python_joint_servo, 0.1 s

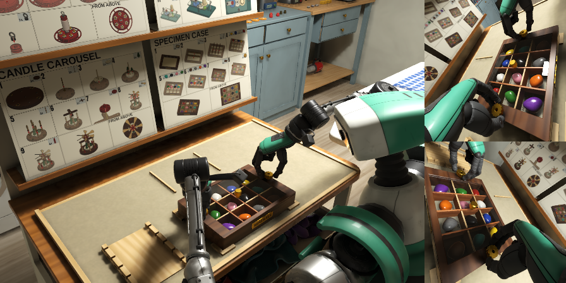R joints 130 45 -85 129 82 -72 54, 461 -12 72, 0 1 -100, 82 57 0, 23, tips 15 27 124, 24 66 125, 6 65 126, -10 40 66, -21 40 59. L joints 125 85 -83 123 108 -70 -8, 481 241 72, -1 0 -100, -66 75 0, 23, tips 15 -28 124, 24 -66 126, 7 -66 125, -10 -40 66, -21 -39 60. Torso joints 82. Base. Camera -51 763 709, 60 -62 -50, -72 -70 1
right.servo_j([2.265, 0.784, -1.489, 2.245, 1.429, -1.258, 0.945])
right.gripper.move(0.023)
right.move_thumb(0.015, 0.027, 0.124)
right.move_index(0.024, 0.066, 0.125)
right.move_middle(0.006, 0.065, 0.126)
right.move_ring(-0.010, 0.040, 0.066)
right.move_little(-0.021, 0.040, 0.059)
left.servo_j([2.188, 1.480, -1.451, 2.148, 1.888, -1.224, -0.143])
left.gripper.move(0.023)
left.move_thumb(0.015, -0.028, 0.124)
left.move_index(0.024, -0.066, 0.126)
left.move_middle(0.007, -0.066, 0.125)
left.move_ring(-0.010, -0.040, 0.066)
left.move_little(-0.021, -0.039, 0.060)
torso.move(0.082)
base.move(0.000, 0.000, 0.000)

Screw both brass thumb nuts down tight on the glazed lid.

right.servo_j([2.357, 0.651, -1.556, 2.245, 1.351, -1.474, 1.447])
right.gripper.move(0.012)
right.move_thumb(0.016, 0.038, 0.121)
right.move_index(0.023, 0.059, 0.123)
right.move_middle(0.006, 0.058, 0.123)
right.move_ring(-0.010, 0.040, 0.065)
left.servo_j([2.181, 1.402, -1.485, 1.997, 2.109, -1.314, -0.602])
left.gripper.move(0.004)
left.move_thumb(0.017, -0.051, 0.116)
left.move_index(0.022, -0.055, 0.122)
left.move_middle(0.006, -0.056, 0.120)
left.move_ring(-0.010, -0.040, 0.063)
left.move_little(-0.020, -0.039, 0.057)
torso.move(0.083)
